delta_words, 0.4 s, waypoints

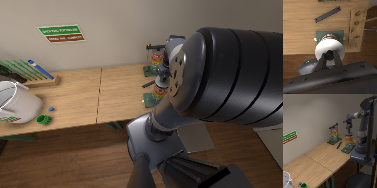R 139 465 367, 0 100 0, 93 0 38, 25. Base. Head -23 61. Camera 1555, 0 87 49, 100 0 0

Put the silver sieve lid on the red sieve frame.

R down 4 near 1 close 8 B500500500
